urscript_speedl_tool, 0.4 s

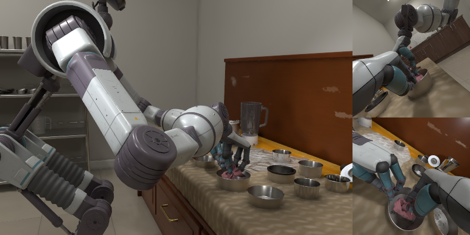R 232 382 1140, -2 100 6, 93 0 36, 0, tips 20 39 152, 29 57 153, 6 58 153. L 200 388 1205, 23 77 -59, -28 63 72, 0, tips 19 -52 151, 32 -62 155, 5 -63 154. Base. Camera 1012, 0 16 99, 100 -1 0

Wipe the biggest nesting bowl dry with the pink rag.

speedl(in_tool([-0.004, 0.000, 0.103, 0.00, 0.00, 0.00]), a=5) # right
rq_move(255) # right
set_thumb([0.000, 0.000, 0.000]) # right
set_index([0.000, 0.000, 0.000]) # right
set_middle([0.000, 0.000, 0.000]) # right
speedl(in_tool([0.000, 0.000, 0.000, 0.00, 0.00, 0.00]), a=5) # left
rq_move(255) # left
set_thumb([0.000, 0.000, 0.000]) # left
set_index([-0.003, 0.000, 0.002]) # left
set_middle([0.000, 0.000, 0.000]) # left
set_base([0.000, 0.000, 0.000])
